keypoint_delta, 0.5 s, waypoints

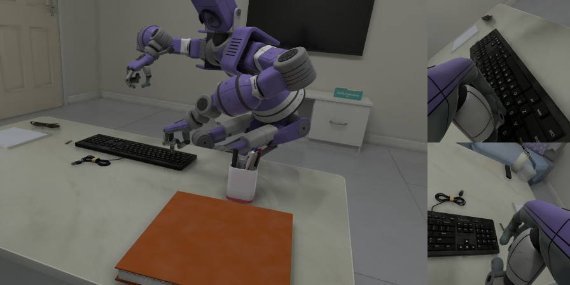R -281 228 1273, 0 100 0, -80 0 -60, 12, tips 17 28 106, 17 67 108, 6 43 74, -10 40 66. L -108 400 1062, -10 99 4, 93 11 -35, 0, tips 21 -44 80, 17 -50 125, 6 -44 74, -10 -40 66. Camera 890, 3 32 95, 100 -8 0

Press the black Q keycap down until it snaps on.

R500500500504500502497500497t500500500i500499500m500500500r500500499 L504495470t500500500i501503499m500500500r500500500
